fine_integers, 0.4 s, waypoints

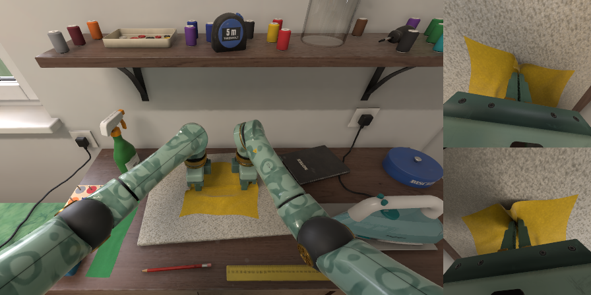R 566 -75 825, -1 0 -100, -100 -2 1, 7. L 560 78 825, 0 0 -100, 100 5 0, 2. Base. Head 0 42. Camera 154 0 1365, 74 0 -67, 0 -100 0
56611,-7473,82511,22381,-21960,-97,706,55983,7750,82509,21687,22722,81,184,0,0,0,9,7348

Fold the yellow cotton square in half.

56558,-7571,82655,22447,-21830,19,783,56020,7791,82751,21648,22698,179,35,-10,0,1,-14,7349
